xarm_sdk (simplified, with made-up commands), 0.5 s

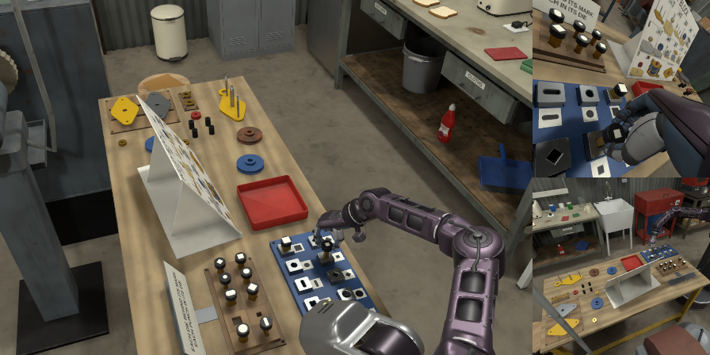R 600 -234 899, -1 1 -100, 73 69 0, 22, tips 13 20 105, 20 55 106, 5 54 105, -8 36 47, -18 35 43. Base. Camera -149 196 1843, 72 -25 -65, -33 -94 1
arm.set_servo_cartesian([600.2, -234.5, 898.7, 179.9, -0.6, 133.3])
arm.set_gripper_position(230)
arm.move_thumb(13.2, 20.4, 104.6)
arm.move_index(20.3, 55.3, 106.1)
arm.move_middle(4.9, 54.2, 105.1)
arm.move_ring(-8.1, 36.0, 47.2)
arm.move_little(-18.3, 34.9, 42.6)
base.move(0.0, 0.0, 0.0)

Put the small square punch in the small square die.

arm.set_servo_cartesian([600.0, -233.7, 886.3, 179.8, -0.5, 133.3])
arm.set_gripper_position(72)
arm.move_thumb(16.0, 39.5, 99.4)
arm.move_index(18.4, 43.3, 102.7)
arm.move_middle(4.8, 47.8, 102.7)
arm.move_ring(-8.2, 35.3, 47.1)
arm.move_little(-18.1, 34.9, 42.5)
